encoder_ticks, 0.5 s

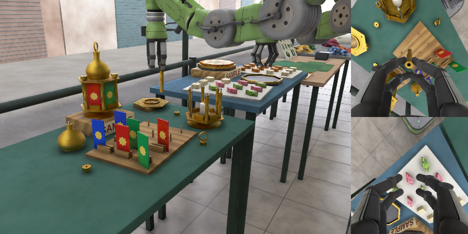R joints 40 -18 79 53 118 150 26, 391 -461 202, 0 0 -100, 61 79 0, 28, tips 19 -22 146, 18 22 146, -18 22 146, -18 -22 146. L joints -11 20 47 52 105 165 74, 584 94 247, 0 -1 -100, -74 67 -1, 7, tips 19 10 146, 18 -13 146, -18 -4 145, -18 5 145. Torso joints 790. Base. Camera -38 878 422, 54 -77 -34, -82 -57 0
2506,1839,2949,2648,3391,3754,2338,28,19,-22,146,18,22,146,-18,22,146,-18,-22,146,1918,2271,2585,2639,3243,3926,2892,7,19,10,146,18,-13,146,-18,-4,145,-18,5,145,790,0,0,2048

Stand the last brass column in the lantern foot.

2505,1839,2948,2648,3392,3753,2339,29,18,-23,146,18,23,146,-18,23,146,-18,-22,146,1796,2203,2722,2564,3241,3928,3087,0,19,-13,133,18,22,126,-18,26,125,-18,-25,126,790,0,0,2048
